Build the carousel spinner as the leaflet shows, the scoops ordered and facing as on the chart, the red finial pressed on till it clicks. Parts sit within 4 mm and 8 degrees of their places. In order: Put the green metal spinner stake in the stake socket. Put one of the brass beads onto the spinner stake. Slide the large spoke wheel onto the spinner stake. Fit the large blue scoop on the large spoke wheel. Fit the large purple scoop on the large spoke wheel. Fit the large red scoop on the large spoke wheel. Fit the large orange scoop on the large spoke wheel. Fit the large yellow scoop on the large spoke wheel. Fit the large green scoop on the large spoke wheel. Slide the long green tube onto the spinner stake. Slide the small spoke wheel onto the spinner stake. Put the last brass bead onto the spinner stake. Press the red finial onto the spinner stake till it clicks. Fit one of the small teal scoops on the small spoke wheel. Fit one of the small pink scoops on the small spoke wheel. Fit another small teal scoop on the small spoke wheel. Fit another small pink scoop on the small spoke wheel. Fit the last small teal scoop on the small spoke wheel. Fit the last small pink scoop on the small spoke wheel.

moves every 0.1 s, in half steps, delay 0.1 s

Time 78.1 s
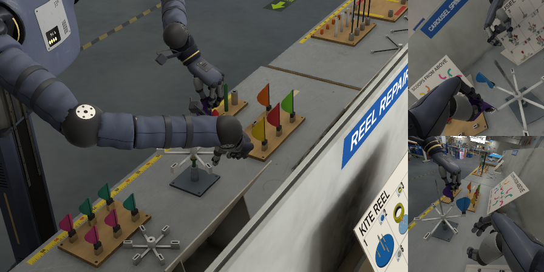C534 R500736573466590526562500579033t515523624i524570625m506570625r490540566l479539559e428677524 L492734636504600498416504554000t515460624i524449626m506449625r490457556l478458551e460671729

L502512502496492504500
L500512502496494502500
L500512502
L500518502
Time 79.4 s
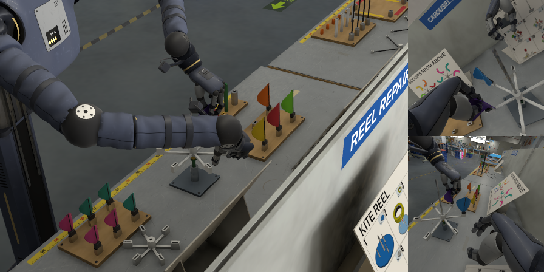C534 R500736573466590526562500579033t515523624i524570625m506570625r490540566l479539559e428677524 L493741636502600495413504550000t515460624i524449626m506449625r490457556l478458551e459674729

L516500486500524500500
L522500482500532500500
L522498480500536500500e520478488
L520498478498536500500t503488496i498507497e522476486
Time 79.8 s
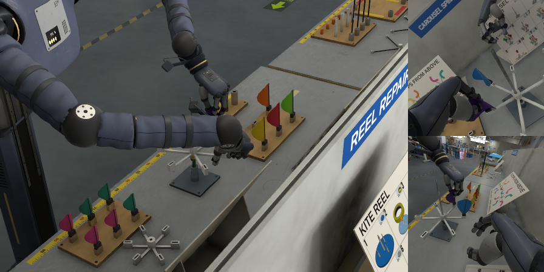C534 R500736573466590526562500579033t515523624i524570625m506570625r490540566l479539559e428677524 L496742633501600495423504564000t515460624i524449626m506449625r490457556l478458551e461672728

L520498476498536500500t502489496
L518498476500536500500t502488496
L516498476500534500500t502489496i498506498
L514500474500534500500
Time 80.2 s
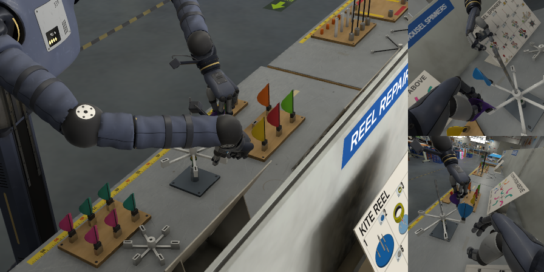C534 R500736573466590526562500579033t515523624i524570625m506570625r490540566l479539559e428677524 L500741628499600495443504582000t515460624i524450625m506449624r490457556l478458551e466667724

L512500474500536500500
L510498474500536500500
L508498472500536500500
L508498472498536500500
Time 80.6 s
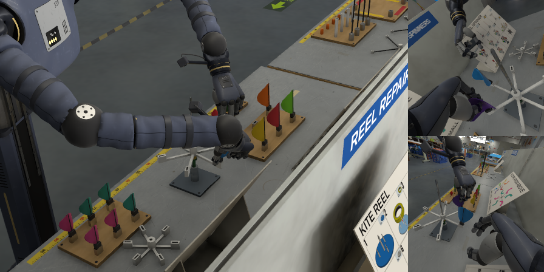C534 R500736573466590526562500579033t515523624i524570625m506570625r490540566l479539559e428677524 L502741623498600495466504594000t515460624i524449626m506449625r490457556l478458551e471663717

L506500472498536500500t503488496i498507497e516508466
L502500472500534500500t503487495i498508497m499505497
L500498474500528498500t503485495m499506497
L498500482500520500500t502489496i498506497m500504498
